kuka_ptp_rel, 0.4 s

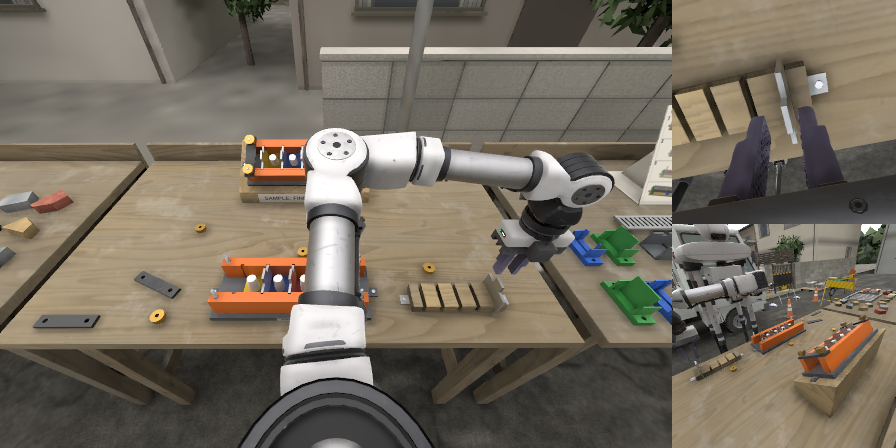R joints -6 105 90 104 75 87 -97, 578 -359 114, 0 1 -100, 0 -100 -1, 22. Torso joints 598. Base. Head 0 45. Camera 251 0 572, 71 0 -71, 0 -100 0

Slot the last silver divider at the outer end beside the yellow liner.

PTP_REL {A1 0.38, A2 -1.61, A3 2.00, A4 2.05, A5 1.65, A6 -1.98, A7 -1.53}
